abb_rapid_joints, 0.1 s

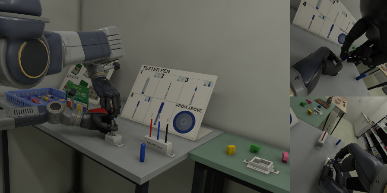R joints -22 92 -110 37 87 -116 155, 522 12 973, 7 -7 -100, -16 -98 6, 8, tips 15 35 125, 24 57 126, 6 58 125, -9 40 66, -22 39 59. L joints 57 16 -74 89 76 -32 18, 527 -3 917, 11 -96 -26, -99 -11 0, 0, tips 18 -42 122, 18 -49 123, 6 -45 63, -10 -43 56, -22 -42 51. Torso joints 590. Base. Camera -84 -656 1248, 75 63 -22, 66 -75 8
T_ROB_R: MoveAbsJ [-22.3,92.4,-109.8,36.7,86.7,-115.8,154.7], vmax, fine, tool0;
T_ROB_R: g_MoveTo 7.6;
T_ROB_R: Set_thumb [14.9,35.3,124.7];
T_ROB_R: Set_index [23.6,57.3,125.6];
T_ROB_R: Set_middle [5.9,58.3,125.1];
T_ROB_R: Set_ring [-9.4,39.7,66.4];
T_ROB_R: Set_little [-21.5,39.0,59.2];
T_ROB_L: MoveAbsJ [56.9,16.0,-74.4,89.4,75.7,-31.6,18.4], vmax, fine, tool0;
T_ROB_L: g_MoveTo 0.0;
T_ROB_L: Set_thumb [17.5,-42.1,121.6];
T_ROB_L: Set_index [17.7,-48.6,123.2];
T_ROB_L: Set_middle [6.4,-44.6,63.2];
T_ROB_L: Set_ring [-10.0,-43.2,55.7];
T_ROB_L: Set_little [-22.0,-42.0,50.8];
Set_torso [589.5];
Set_base [0.0,0.0,0.0];

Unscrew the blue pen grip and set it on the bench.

T_ROB_R: MoveAbsJ [-22.5,92.4,-110.0,36.7,86.3,-115.8,154.5], vmax, fine, tool0;
T_ROB_R: g_MoveTo 4.2;
T_ROB_R: Set_thumb [14.9,34.3,124.7];
T_ROB_R: Set_index [23.5,52.5,125.6];
T_ROB_R: Set_middle [5.9,54.3,125.0];
T_ROB_R: Set_ring [-9.5,39.9,65.7];
T_ROB_R: Set_little [-21.3,39.1,59.0];
T_ROB_L: MoveAbsJ [58.9,15.6,-74.2,89.4,76.7,-32.8,16.8], vmax, fine, tool0;
T_ROB_L: Set_thumb [19.6,-70.0,105.0];
T_ROB_L: Set_index [23.7,-18.4,103.7];
T_ROB_L: Set_middle [6.4,-44.6,63.1];
T_ROB_L: Set_ring [-10.1,-43.5,55.6];
T_ROB_L: Set_little [-21.5,-41.5,51.1];
Set_base [0.0,-0.1,0.0];
